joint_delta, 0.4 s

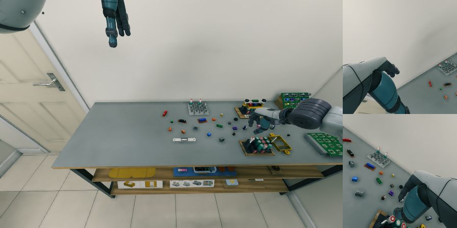R joints 64 87 -60 120 54 -46 43, 601 -454 132, 2 0 -100, 100 6 2, 14, tips 21 34 153, 23 83 155, 8 54 91. L joints 111 42 -50 113 69 -111 57, 654 159 553, 0 0 -100, -100 0 0, 119, tips 21 14 152, 30 -130 154, 6 -130 154. Torso joints 496. Base. Camera 186 -1 647, 72 -1 -70, -2 -100 0

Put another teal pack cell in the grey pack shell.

R591386473414568455362503t500498500i499501500m500500503 L501500501500501499500500 B500500500
